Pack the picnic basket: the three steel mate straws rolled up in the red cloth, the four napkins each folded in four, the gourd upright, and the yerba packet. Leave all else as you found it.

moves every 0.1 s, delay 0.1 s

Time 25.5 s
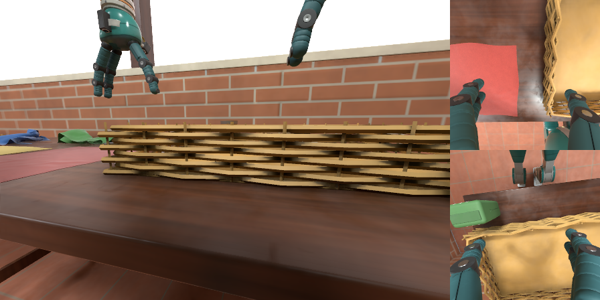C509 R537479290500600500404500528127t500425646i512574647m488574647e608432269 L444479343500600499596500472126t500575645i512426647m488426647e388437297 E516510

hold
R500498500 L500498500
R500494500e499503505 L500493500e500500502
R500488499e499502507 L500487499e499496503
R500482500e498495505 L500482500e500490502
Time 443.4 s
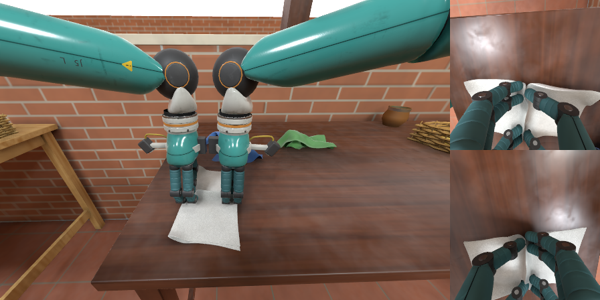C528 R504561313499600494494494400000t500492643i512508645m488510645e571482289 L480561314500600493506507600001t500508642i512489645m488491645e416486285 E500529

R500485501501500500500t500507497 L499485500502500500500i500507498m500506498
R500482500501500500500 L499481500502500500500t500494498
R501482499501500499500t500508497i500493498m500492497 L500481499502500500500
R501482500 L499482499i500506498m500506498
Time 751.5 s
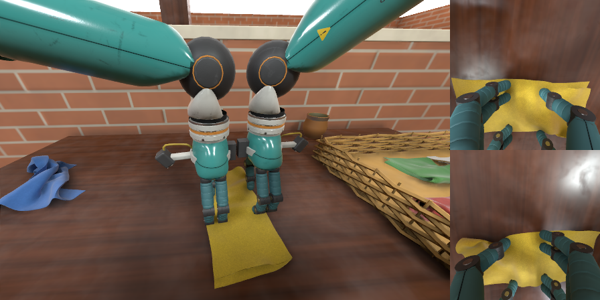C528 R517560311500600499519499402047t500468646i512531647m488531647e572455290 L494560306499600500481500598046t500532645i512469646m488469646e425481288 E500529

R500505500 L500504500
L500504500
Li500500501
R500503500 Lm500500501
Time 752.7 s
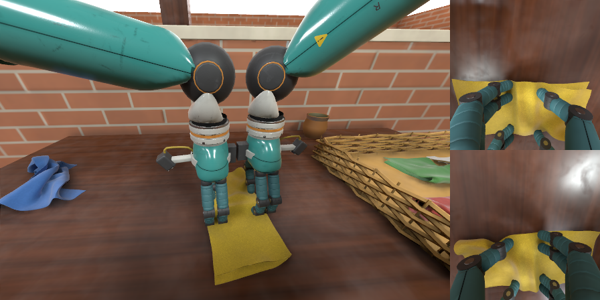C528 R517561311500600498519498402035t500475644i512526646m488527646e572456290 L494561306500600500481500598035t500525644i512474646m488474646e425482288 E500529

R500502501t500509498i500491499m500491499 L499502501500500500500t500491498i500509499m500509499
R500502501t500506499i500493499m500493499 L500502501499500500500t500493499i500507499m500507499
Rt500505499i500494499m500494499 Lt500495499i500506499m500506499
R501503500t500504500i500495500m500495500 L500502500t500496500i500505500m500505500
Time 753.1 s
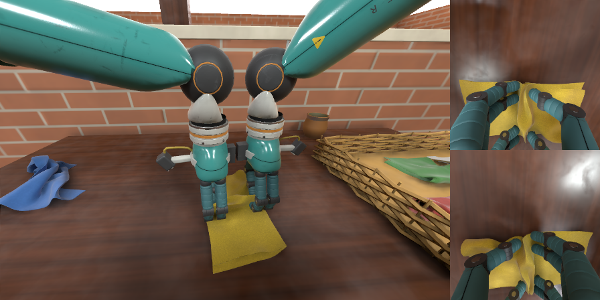C528 R517562311500600498519498402013t500486642i512516644m488517644e572457290 L494561306500600498481502598012t500514642i512485644m488484644e425483288 E500529

R501503500499501499500t500504500i500496500m500495500 L500503500
R501504500t500504500i500496500m500496500 L500503500499500500500t500497500i500503500m500504500
R500504500499500500500t500504499i500495499m500496499 L500504501t500497500i500503500m500504500
Rt500504499m500496500 L500504501499500500500t500496500i500503500
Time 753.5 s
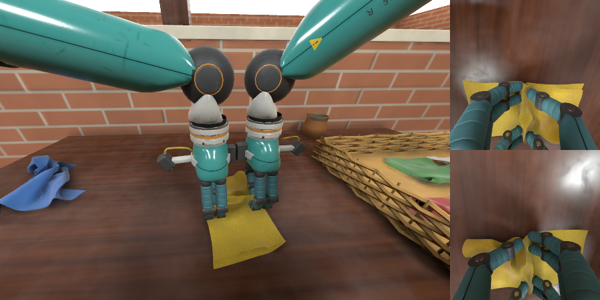C528 R517562311501600497519497402006t500490642i512512644m488512644e571457290 L494562306500600498481502598005t500510642i512489644m488489644e425483288 E500529

R501504500499500500500t500504499i500495500m500496500 Lt500496499i500504499m500504499
Rt500504499m500496500 L499505500t500495499i500505499m500505499
R501504501499500499500t500505499i500496499 L499504500499500500500
Ri500496499m500496499
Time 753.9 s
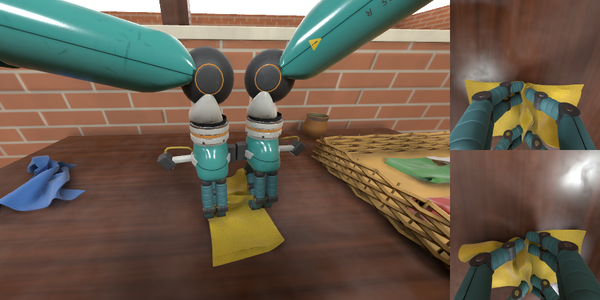C528 R517562311500600496519496402002t500491642i512510644m488510644e571458290 L494562306500600497481503598001t500509642i512490644m488490644e425483288 E500529

Rt500505499i500495499m500495499 L499504500499500500500t500495498i500505499m500505499
R501504500499500500500
R501503500 L499504501499500500500
Rt500505499i500496499m500494499 Li500505499m500505499
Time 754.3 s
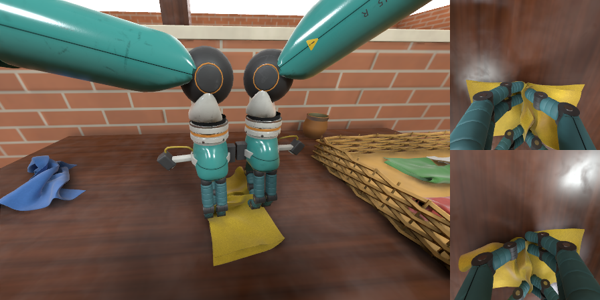C528 R517562311501600495519495402000t500493642i512508644m488510644e571458290 L494562306501600496482504598000t500508642i512491644m488491644e425483288 E500529

R501504500499500499500 L499503501499500500500
Rt500505498i500495498 Lt500495498
R502504500t500506498m500493498 L499504501t500494498i500506498
Lm500505498
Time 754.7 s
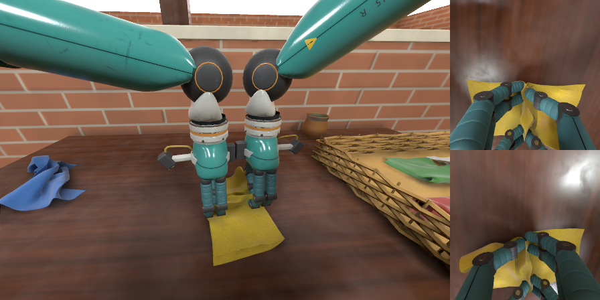C528 R517562311501600494519494402000t500493642i512508644m488510645e571458290 L494562306501600495482505598000t500508642i512491645m488491645e425483288 E500529

hold
R501504500
Ri500494498
hold
R501503500
R501500500 L499500501
R501495500 L499496501
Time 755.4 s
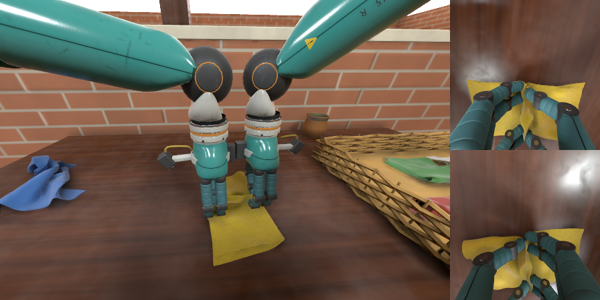C528 R517561311501600494519494402000t500493643i512508645m488510645e571458290 L494561306501600495482505598000t500508642i512491645m488491645e425483288 E500529

R501488501m500493498 L500489501
R500483500t500507497i500494498m500493498 L500483500t500494498m500505498
R500482499 L500481499i500506498
R500482499501500500500m500493497 L499482499501500500500
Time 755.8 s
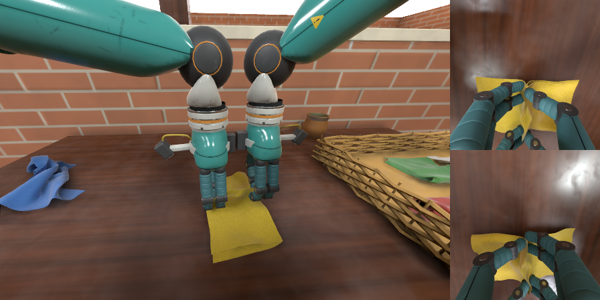C528 R517556311501600494519494402000t500493643i512508645m488509645e572455290 L494556306501600495482505598000t500508643i512491645m488492644e424481288 E500529

R500483500i500493498 L500483500t500493497m500506498
R500483500501500500500 L500483500i500507497
R500483499m500492497 L500483499500500501500
R500482500501500501500t500508497 L500483499501500501500
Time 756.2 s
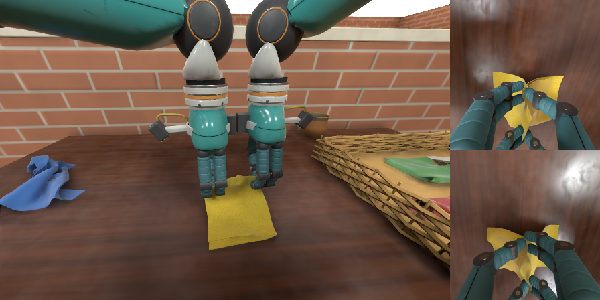C528 R517548311501600496519496402000t500493643i512507645m488509645e574449288 L494548306501600497482503598000t500508643i512491645m488492645e423476289 E500529

R501482500 L500483500
R501483499501500500500i500493497 L499483500
R500483500t500509496 L499483499501500500500
R500482500501500500500 L500482499
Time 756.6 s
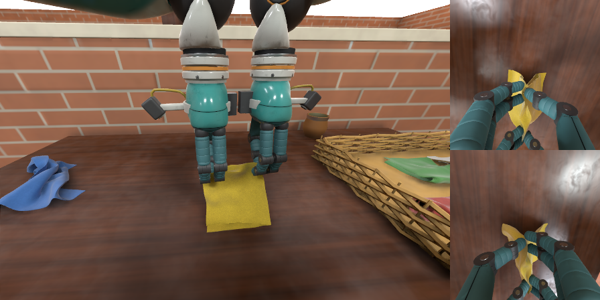C528 R517539311501600498519498402000t500493644i512507646m488509646e576444286 L494540306500600498482502598000t500508643i512491645m488492645e422472289 E500529

R500482500m500491497 L500483500
R501483500501500500500 L500483500501500500500
R501487499 L500487500
R500491499i500492497 L499491500
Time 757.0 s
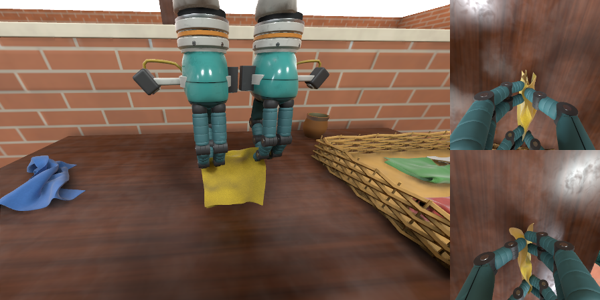C528 R517532311501600500519499402000t500493644i512507646m488509646e578439285 L494532306500600500482500598000t500508643i512491645m488492645e422467289 E500529

R500496500500500500500 L499495500
hold
Rm500491496
L500501500
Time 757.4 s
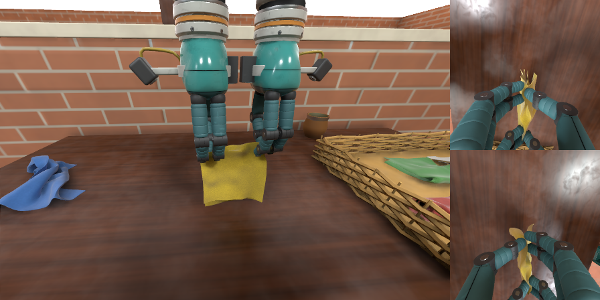C528 R517530311501600500519500402000t500493644i512507646m488509646e578438284 L494530306500600500482500598000t500508643i512491645m488492645e421466289 E500529

hold
hold
R500500500
hold
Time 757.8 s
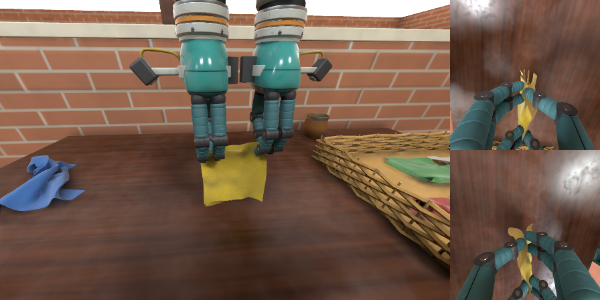C528 R517530311501600500519500402000t500493644i512507646m488509646e578438284 L494530306500600500482500598000t500508643i512491645m488492645e421466289 E500529

hold
hold
hold
hold
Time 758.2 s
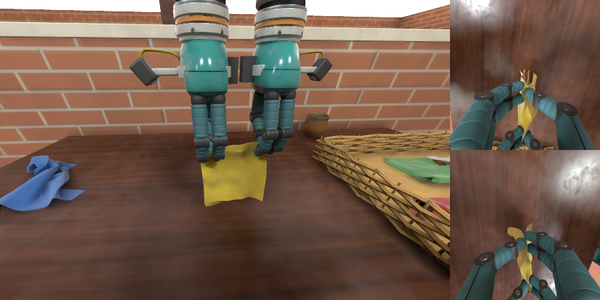C528 R517530311501600500519500402000t500493644i512507646m488509646e578438284 L494530306500600500482500598000t500508643i512491645m488492645e421466289 E500529

hold
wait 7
R501497505500501500500 L500497505
R501493510500502500500 L501493511500501500500e503492501
R501489514500503500500 L501489516500503500500
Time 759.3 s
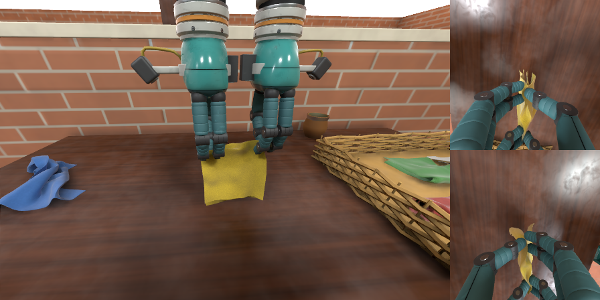C528 R517529312501600500518500402000t500493644i512507646m488509646e578438284 L494529308500600500482500598000t500508643i512491645m488492645e422466289 E500529

R502486518500504500500 L501486521500504501500
R502484520500504500500e497495499 L502484523500504500500
R501484520500503501500e496495499 L502484523500504500500
R501485520500503500500 L501484523501504500500
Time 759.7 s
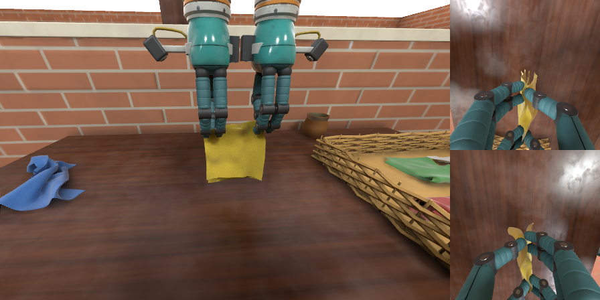C528 R518522320500600500512500401000t500493644i512507646m488509646e577436284 L495523317500600499487501599000t500508643i512491645m488492645e425462290 E500529

R502485520501504500500 L502484522501504500500
R501485519501504500500 L502485523500503500500
R501484520500504500500 L502485523500503500500
R502485520500504500500 L502485523500504500500
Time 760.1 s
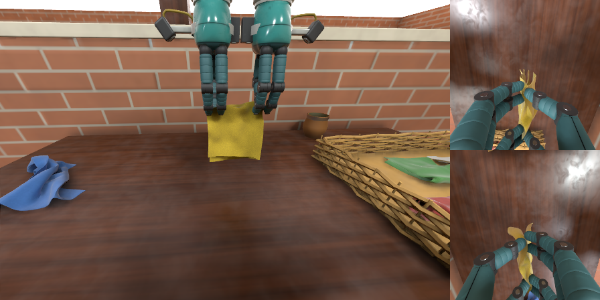C528 R518516329500600500507500400000t500493644i512507646m488509646e575435284 L495516327500600500493500600000t500508643i512491645m488492645e430459290 E500529

R502486519500503500500 L502485522500504500500
R501488516501503500500 L502487518501503500500
R500491511 L501491513501502500500
R500495505500501500500
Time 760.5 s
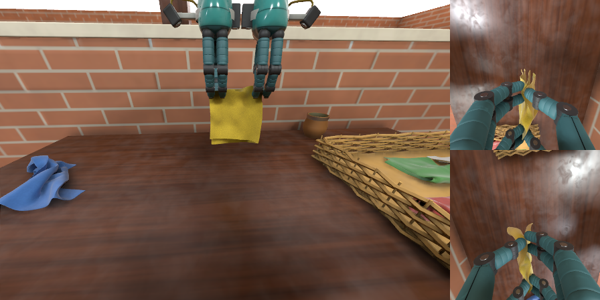C528 R519510336500600500502500400000t500493644i512507646m488509646e572436285 L496510336500600500498500600000t500508643i512491645m488492645e436456291 E500529

L500499502
hold
hold
hold
